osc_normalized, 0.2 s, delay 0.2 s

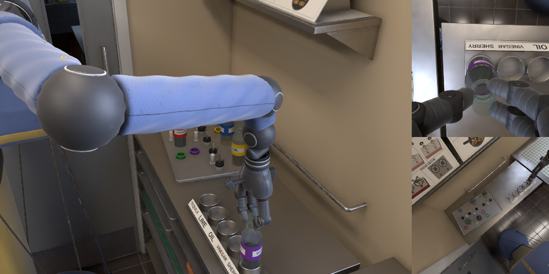R 594 -611 199, 2 3 -100, 0 100 3, 14, tips 0 -18 175, 15 18 177, -15 20 177. Base. Camera 197 -1327 919, 30 81 -50, 94 -35 0

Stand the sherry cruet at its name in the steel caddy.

[0.000, 0.000, -0.014, 0.000, 0.000, 0.000, 1.00, 0.000, 0.000, 0.000, 0.000, 0.000, 0.000, 0.000, 0.000, 0.000, 0.000, 0.000, 0.000]
